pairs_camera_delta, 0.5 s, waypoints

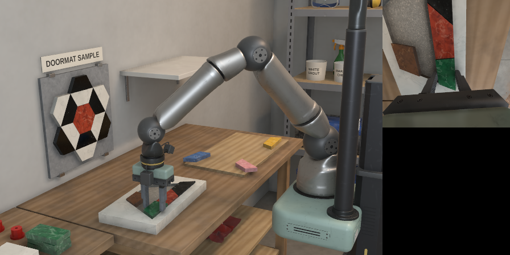R -107 223 1384, 2 96 27, 90 10 -41, 44. Camera 1490, -2 -96 -28

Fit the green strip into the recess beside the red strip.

position x=+0 y=+4 z=+1 grip=+19
